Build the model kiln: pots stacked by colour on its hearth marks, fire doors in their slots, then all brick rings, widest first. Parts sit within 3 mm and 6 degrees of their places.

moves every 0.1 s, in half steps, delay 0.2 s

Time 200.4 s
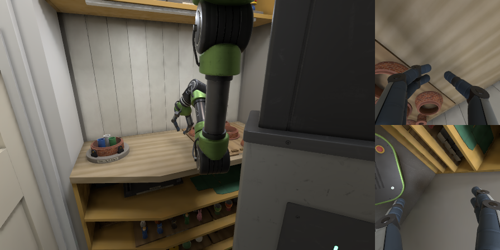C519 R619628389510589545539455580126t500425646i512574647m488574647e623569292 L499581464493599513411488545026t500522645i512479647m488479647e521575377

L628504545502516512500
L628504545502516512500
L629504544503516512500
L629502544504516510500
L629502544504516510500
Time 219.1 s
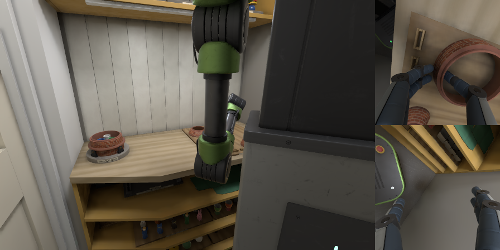C519 R619628389510589545539455580126t500425646i512574647m488574647e623569292 L544598454500600500446500584016t500518645i512485647m488483647e520575367

Lt500495500i500506500m500506500
Lt500499500i500501500m500506500
Li500501499m500506499
Lt500494497i500506497m500504498
Lt500484493i500514495m500510495
Lt500476487i500520491m500517491
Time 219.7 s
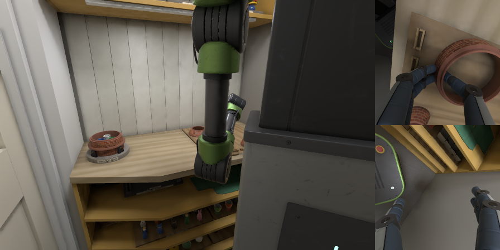C519 R619628389510589545539455580126t500425646i512574647m488574647e623569292 L544599454500600500446500584005t500512645i512491647m488490647e520575367

L498498499t500474486i500521490m500519490
L497486503
L494468504t500476487m500518491
L479442504
L460422498500498500500
L426420495500494500500
L398432490500490500500
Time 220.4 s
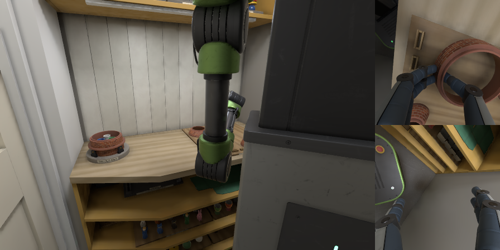C519 R619628389510589545539455580126t500425646i512574647m488574647e623569292 L542593455500600500446500584004t500512645i512491647m488491646e521575370

L378450490502484501500
L370464489502478501500
L368472488501474503500
L366474489501472503500
L366474489501472503500
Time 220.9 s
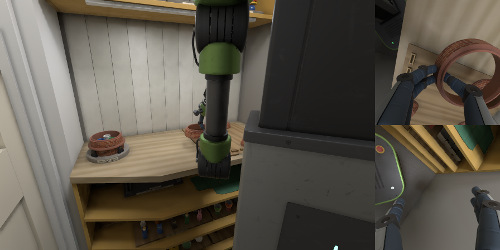C519 R619628389510589545539455580126t500425646i512574647m488574647e623569292 L519581454501600500437501578004t500512645i512491647m488491646e521575371

L366474489501470503500
L366474489501470503500
L366474489501472503500
L368474490501472503500
L368474490501472503500
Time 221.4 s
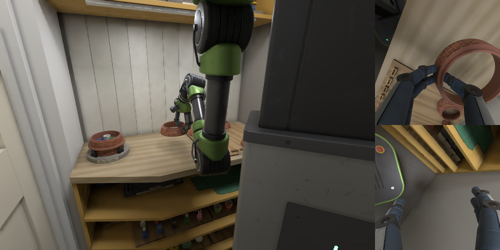C519 R619628389510589545539455580126t500425646i512574647m488574647e623569292 L490575452501600500422501562004t500512645i512491647m488491646e518575378

L366474489499472502500
L366474489499470502500
L366472489500470504500
L368472490500472504500
L368472490501472503500
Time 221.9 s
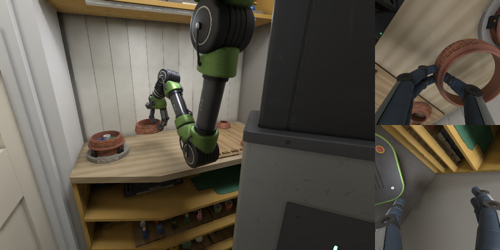C519 R619628389510589545539455580126t500425646i512574647m488574647e623569292 L461570450502600500410502544004t500512645i512491647m488491646e508572389

L368474488501472503500
L368476488501476503500
L370482489501480503500
L383498490
L402518491501492503500
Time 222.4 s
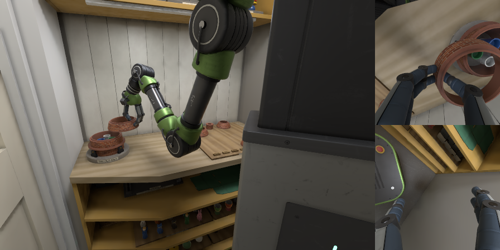C519 R619628389510589545539455580126t500425646i512574647m488574647e623569292 L431566448501600500403501526004t500512645i512491647m488491646e492566398

L436530493
L467532497
L490520498
L501510498
hold
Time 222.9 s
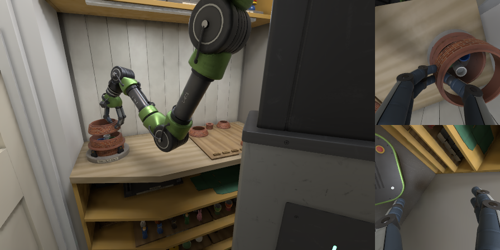C519 R619628389510589545539455580126t500425646i512574647m488574647e623569292 L415571447501600500402501521004t500512645i512491647m488491646e486564398

hold
hold
hold
hold
L503494499
